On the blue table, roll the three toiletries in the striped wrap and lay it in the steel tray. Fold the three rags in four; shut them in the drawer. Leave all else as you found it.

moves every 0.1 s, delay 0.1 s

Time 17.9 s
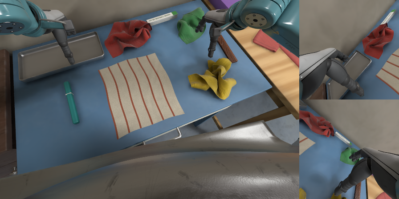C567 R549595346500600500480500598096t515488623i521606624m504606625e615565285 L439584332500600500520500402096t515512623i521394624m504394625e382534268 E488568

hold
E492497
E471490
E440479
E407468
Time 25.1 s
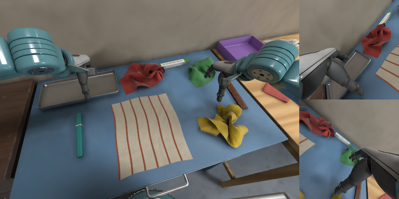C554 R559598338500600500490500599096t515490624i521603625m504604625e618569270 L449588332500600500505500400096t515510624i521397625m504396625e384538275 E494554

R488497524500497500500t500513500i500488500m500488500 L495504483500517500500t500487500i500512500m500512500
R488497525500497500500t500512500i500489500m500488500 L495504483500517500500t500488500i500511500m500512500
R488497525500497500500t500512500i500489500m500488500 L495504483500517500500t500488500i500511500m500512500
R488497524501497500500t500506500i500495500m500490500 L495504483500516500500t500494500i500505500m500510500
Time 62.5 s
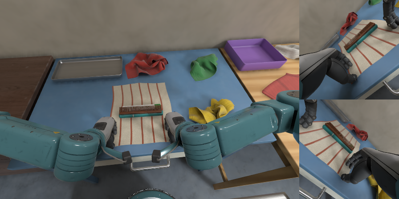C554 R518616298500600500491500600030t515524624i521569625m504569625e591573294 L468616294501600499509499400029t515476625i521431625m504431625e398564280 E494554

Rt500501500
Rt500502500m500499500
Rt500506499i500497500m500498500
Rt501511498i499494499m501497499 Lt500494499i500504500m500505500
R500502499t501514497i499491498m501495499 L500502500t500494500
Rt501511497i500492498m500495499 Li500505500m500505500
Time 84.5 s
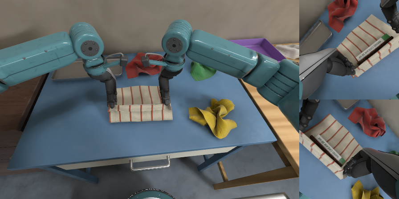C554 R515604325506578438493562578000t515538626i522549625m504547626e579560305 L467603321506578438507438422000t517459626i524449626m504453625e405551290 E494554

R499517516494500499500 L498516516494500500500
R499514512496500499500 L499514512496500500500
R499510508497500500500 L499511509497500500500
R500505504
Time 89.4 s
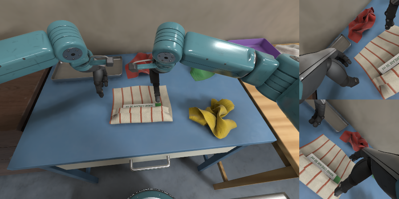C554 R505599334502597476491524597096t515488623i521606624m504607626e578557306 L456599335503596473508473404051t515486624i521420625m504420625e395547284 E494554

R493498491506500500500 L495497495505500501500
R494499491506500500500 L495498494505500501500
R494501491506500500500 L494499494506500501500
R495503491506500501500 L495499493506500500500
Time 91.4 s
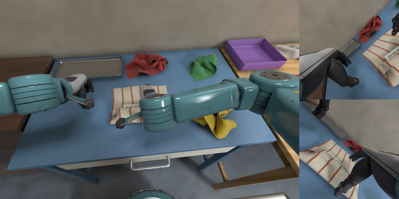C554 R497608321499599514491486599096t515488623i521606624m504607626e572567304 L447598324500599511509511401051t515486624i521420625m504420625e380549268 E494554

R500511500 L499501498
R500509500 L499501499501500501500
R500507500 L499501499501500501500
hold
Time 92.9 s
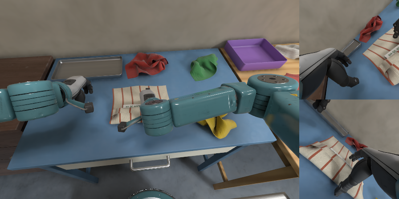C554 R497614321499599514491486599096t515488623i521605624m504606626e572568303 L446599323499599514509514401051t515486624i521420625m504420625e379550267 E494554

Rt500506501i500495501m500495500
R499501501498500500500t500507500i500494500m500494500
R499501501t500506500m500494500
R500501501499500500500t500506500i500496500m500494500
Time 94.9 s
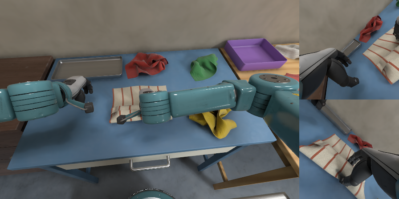C554 R497615322499600504491496600050t515515624i521580626m504580625e572568303 L446599323499599514509514401051t515486624i521420625m504420625e379550267 E494554

Rt500505500
Rt500505500
Ri500499500m499500500
Rt500505500i500499500m500499500
Ri500499500m500499500
Ri500499500m501500500
Rt500502499m500499500
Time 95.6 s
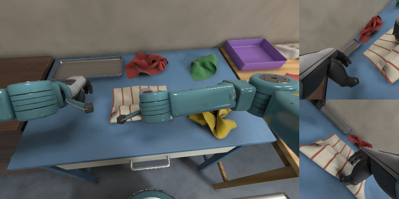C554 R497615322499600504491496600049t515517625i521582626m504582625e572568303 L446599323499599514509514401051t515486624i521420625m504420625e379550267 E494554

Rt501506499i500496500m500498500
Rt501510498i500493499m500496499
Rt501512498i500492499
Ri500493499
hold
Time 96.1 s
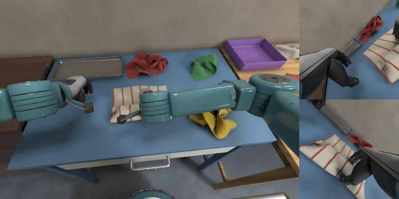C554 R497615322499600504491496600048t515518624i521581625m504581625e572568303 L446599323499599514509514401051t515486624i521420625m504420625e379550267 E494554

R500500500
hold
hold
hold
hold
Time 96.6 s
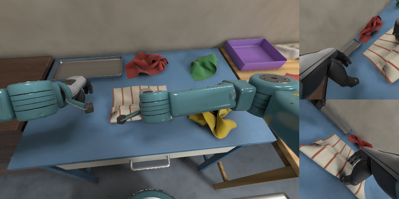C554 R497615322499600504491496600047t515518624i521581625m504581625e572568303 L446599323499599514509514401051t515486624i521420625m504420625e379550267 E494554

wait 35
R500500501497500500500 L501500500
R500498502494500499500 L502500499501500500500
R500497504491500499500 L504501498502499500500
R500496504489500499500 L505501497503499500500
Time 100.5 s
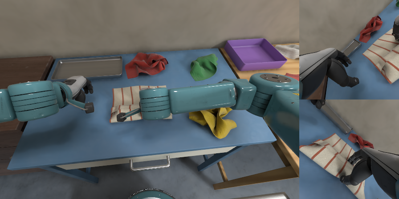C554 R497615322500600499491501600047t515519624i521580625m504581625e572568303 L446599323499599514509514401051t515486624i521420625m504420625e379550267 E494554

R500495505488500499500 L505501497503500500500
R499495505487500499500 L505501496502500500500
R499495504487500499500 L505500497502500500500
R500496504487500499500e496492504 L506500497503500500500
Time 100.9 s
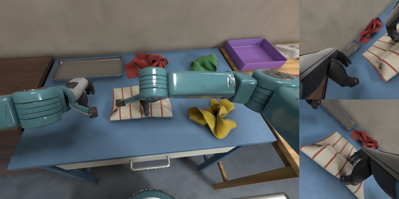C554 R497613323502598482491518598047t515519624i521580625m504581625e572566304 L448599322498598518509518402051t515486624i521420625m504420625e381552268 E494554

R500496504488500499500 L506500497503500500500
R500496504488500499500 L505500498503500500500
R500497504487500499500 L505501499503500500500
R500497504487500499500 L506501498504500500500
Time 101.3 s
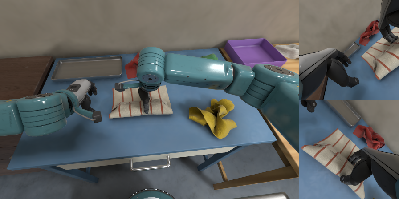C554 R497611324503593464492536593047t515519624i521581625m504581625e570563305 L451599321499598522509522403051t515486624i521420625m504420625e382554269 E494554

R500497504488500499500 L507500498504500501500
R499498503488500499500 L506500498503500501500
R499498503487500499500 L506500499503500500500
R500498504487500498500 L506500499503500500500
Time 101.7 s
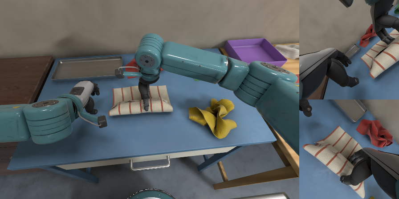C554 R497610325504584447492554584047t515519624i521581625m504581625e566562306 L453599320498596527509527404051t515486624i521420625m504420625e384556271 E494554

R500498504488500498500 L506500499503500500500
R500499503488500499500 L507500499503500500500
R500499502487500499500e487492503 L507500499503500501500
R500499502487500499500 L507500498503500501500
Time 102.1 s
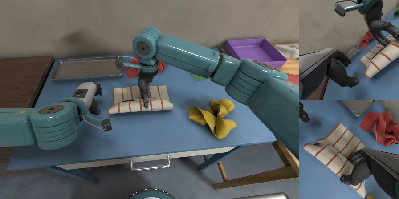C554 R497609326506573432493569572047t515519624i521581625m504581625e560561307 L456599320498595532509532406051t515486624i521420625m504420625e386558272 E494554

R500499503488500499500e484491502 L507500498503500500500
R499499502488500499500m500496500 L507499499503500500500
R500499502490500499500 L506499499502500500500
R500500502493500499500 L504500500502500500500
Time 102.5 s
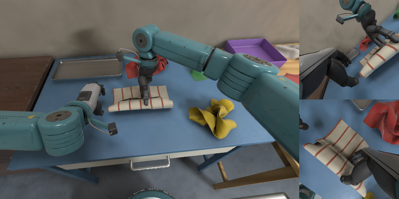C554 R497608326507558419495581558047t515519624i521581625m504581625e554558308 L459599320497593536509536407051t515486624i521420625m504420625e389560275 E494554

L502500500
hold
R500500500500500500500
hold
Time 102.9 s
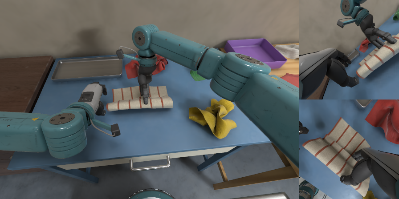C554 R496607326508553416495585553047t515519624i521581625m504581625e550557307 L460599320497593538509538408051t515486624i521420625m504420625e390561275 E494554

hold
hold
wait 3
L501500500
L506499499501500500500t500503500i500497500m500497500e506499507
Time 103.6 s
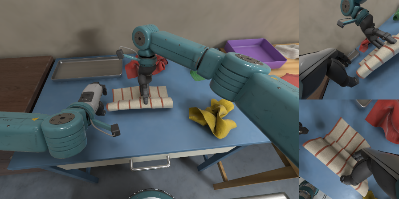C554 R496608326507553415495585553047t515519624i521581625m504581625e550557307 L460599320497593537509538408051t515486624i521420625m504420625e390561275 E494554

L512498498502500501500
L519497498503500501500
L524497497504500501500
L526497496504500501500
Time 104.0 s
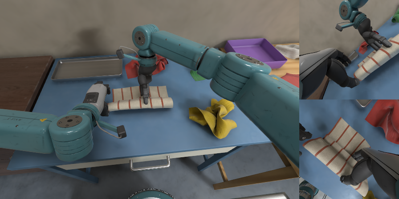C554 R497607326507553415495585553047t515519624i521581625m504581625e550557307 L465598319497592540509540409056t515489624i521417625m504417625e395562279 E494554

L527497496504501501500
L526499498504501501500e528506514
L524502500504500500500e527505512
L521506502503500500500
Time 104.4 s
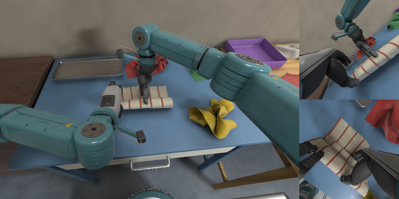C554 R497607326508553415495585553047t515519624i521581625m504581625e550557307 L476597318495589545507546411057t515489624i521417625m504417625e407566285 E494554

L518509503503500500500
L513510505
L508511506501500500500
L504512506
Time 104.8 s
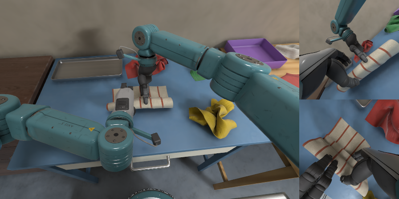C554 R496607326508553415495585553047t515519624i521581625m504581625e550557307 L483600319495587549508549413057t515489624i521417625m504417625e416569288 E494554

L501512506
L500511506
L499511506
L499511506e498500499
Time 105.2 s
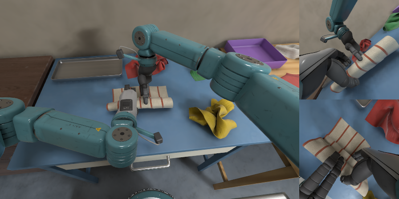C554 R496607326507553415495585553047t515519624i521581625m504581625e550557307 L484605322495587549508549413057t515489624i521417625m504417625e416571287 E494554

L499511506
L499509505
L499506504
L500503502
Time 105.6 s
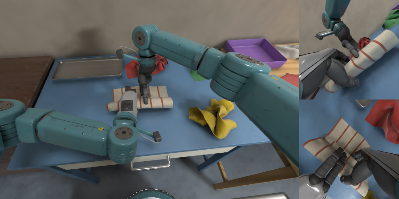C554 R497607326507553415495585553047t515519624i521581625m504581625e550557307 L484610325495587549508550413057t515489624i521417625m504417625e416572286 E494554

hold
hold
hold
Lt500494500i500505500m500505500
hold
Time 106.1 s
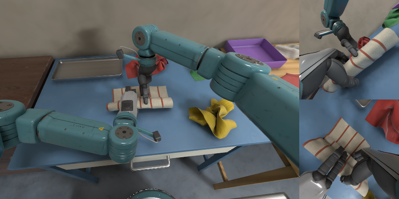C554 R496607326507553415495585553047t515519624i521581625m504581625e550557307 L484610325495587549508549413057t515489624i521417625m504417625e416572286 E494554

Li500505500m500505500
Lt500496500i500505500m500505500
Lt500496500i500505500m500505500
Lt500496500i500505500m500505500
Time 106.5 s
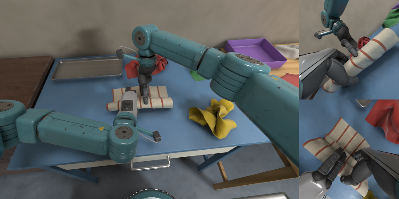C554 R496607326507553415495585553047t515519624i521581625m504581625e550557307 L484610325495587549508549413043t515483625i521424625m504424625e416572286 E494554

Lt500496500i500505500m500505500
Lt500496500i500505500m500505500
Lt500496500i500505500m500505500
Lt500495500i500505500m500505500
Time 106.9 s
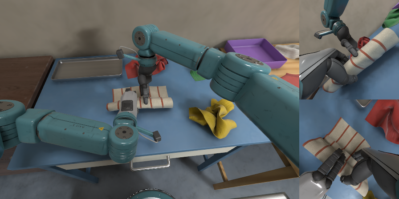C554 R496607326507553415495585553047t515519624i521581625m504581625e550557307 L484610325495587549508549413032t516478625i521431625m504431625e416572286 E494554

Lt500495500i500505500m500505500
Lt499495500i500505500m500505500
Lt499495500i500505500m500505500
Lt500494500i500506500m500505500
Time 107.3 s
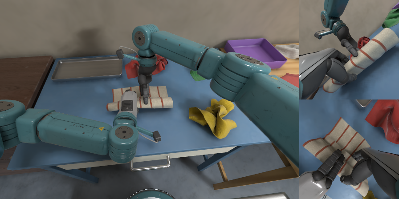C554 R496607326507553415495585553047t515519624i521580625m504581625e550557307 L484610325495587549508549413023t515474625i521435626m504436625e416572286 E494554

Lt500493499i500507499m500506499
Lt500497499i500508499m500506499
Ri500493500 Li500503499m500507499
hold
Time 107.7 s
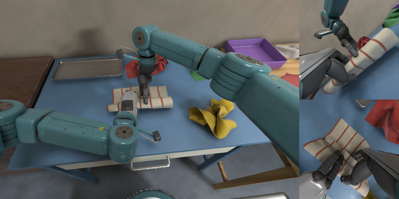C554 R496607326508553416495585553047t515519624i521580625m504581625e550557307 L484610325495587549508549413021t514475625i521438626m504440626e416572286 E494554

Lm500507499
Lt501494499i500504499m500503499
Lt501489498i499506498m500504498
Lt501485497i499509498m500505497
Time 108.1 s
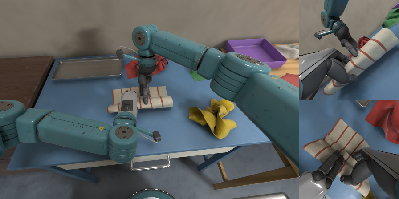C554 R496607326507553416495585553046t515519624i521580626m504581625e550557307 L484610325495587549508549413021t515476625i521438626m504442627e416572286 E494554

Lt501484496i499510497
hold
Lm501506497
hold
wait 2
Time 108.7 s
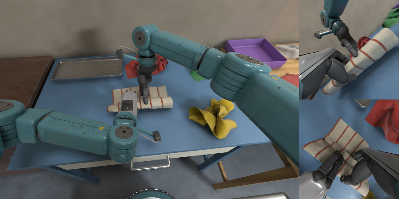C554 R496607326507553416495585553046t515519624i521580626m504581625e550557307 L484610325495587549508549413019t514475625i521439626m504441626e416572286 E494554

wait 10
R500499500t500509499i500494500m500497500
R500498499t500501500i500499500m500501500
Rt500492500i500504500m500504500
R500498499t500489500i500506500m500505500
R500498499t500489500m500505500 Li500507498
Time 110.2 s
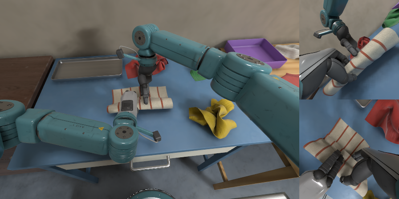C554 R497607326507553416495585553053t515515624i521583626m504583625e550557308 L484610325495587549508549413019t514475625i521441625m504441626e416572286 E494554

R500498499t500494500m500502500e502495502
R500498499t500498500e502493502
R501497500e501494502
R500496505501500500500e498494501
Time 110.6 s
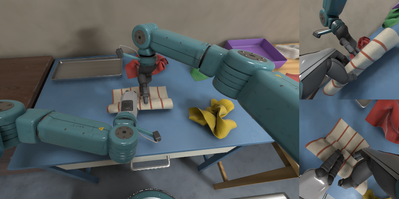C554 R497606326508553415495585553065t515507624i521587626m504586625e551556308 L484610325495587549508549413019t515475625i521441625m504441626e416572286 E494554

R500494510502500500500
R499493513503500500500
R500493513503500500500
R500493514503500500500 Lt501485497
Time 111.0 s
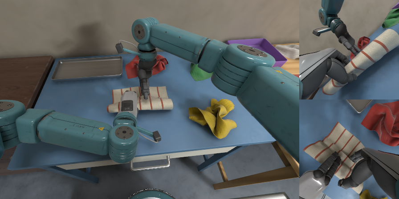C554 R496604330507555417495583555065t515507624i521587626m504586625e549553309 L484611325495587549508549413019t515475625i521441625m504441626e416572286 E494554

R500493514503500501500
R499492514503500501500
R500493513504500500500
R502493512505499501500
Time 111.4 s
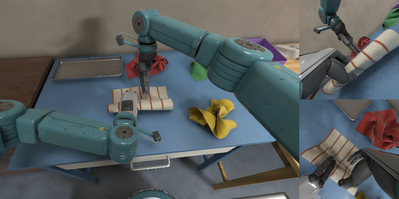C554 R496601336507559420495581559064t515507624i521587626m504586625e546549309 L484611325495587549508549413018t515475625i521441625m504441626e416572286 E494554

R506493511506498502500
R514494509509496504500
R521495506513494506500
R524495503514494506500
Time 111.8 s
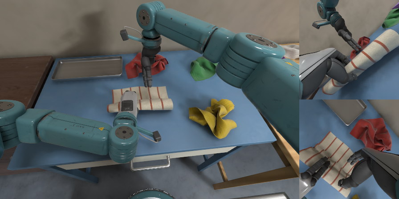C554 R501598341508568427489573567064t515507624i521587626m504586625e551547310 L484611325495587549508549413018t515475625i521441625m504441626e416572286 E494554

R524495502514494506500
R524495503514494507500
R524495503513493507500
R524495502513493507500
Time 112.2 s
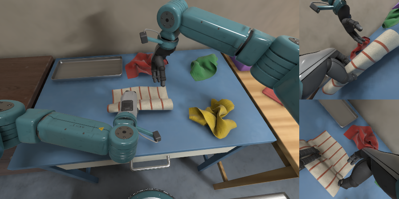C554 R511597343506583444476555580064t515507624i521587626m504586625e572549309 L484611325495587549508549413019t515475625i521441625m504441626e416572286 E494554

R522496502513494506500
R514497502508496504500
R505499501
R500500500500500500500
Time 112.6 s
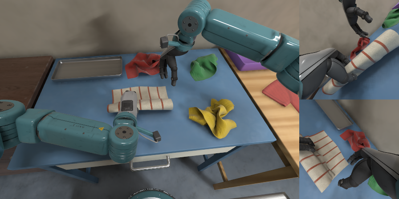C554 R518595344504591458466541585064t515507624i521587626m504586625e586550305 L484610325495587549508549413019t515475625i521441625m504441626e416572286 E494554

hold
hold
L500497500498500500500
L500494500494500499500
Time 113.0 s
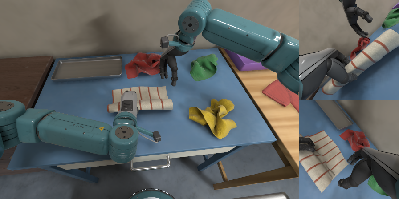C554 R518595344504591458466541585064t515507624i521587626m504586625e586550305 L484611325495587549508549413019t515475625i521441625m504441626e416572286 E494554

L500490500490500499500
L500489500488500499500
L500489501490500499500
L500492501492500499500
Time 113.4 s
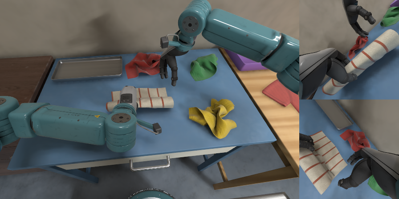C554 R518595344504590458466541585064t515507624i521587626m504586625e586550305 L484607325496593536508536407019t515475625i521441625m504441626e415570287 E494554

L500496500e498494503
hold
hold
L500499500
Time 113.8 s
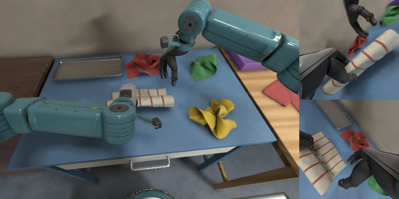C554 R518595344504590458466541585064t515507624i521587626m504586625e586550305 L484605325497595531508531405019t515475625i521441625m504441626e414567288 E494554

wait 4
L500500500499500499500
L500502502497500499500
L499503504495500499500
L499505507493500499500
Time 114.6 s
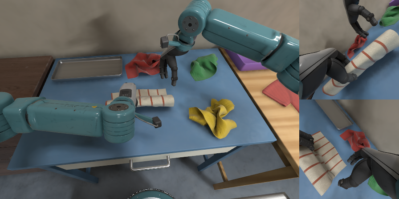C554 R518595344504590458466541585064t515507624i521587626m504586625e586550305 L484605325498596529509530405019t515475625i521441625m504441626e414567288 E494554

L499506509490500499500
L499507510489500499500
L499507510489500498500
L499508510489500498500
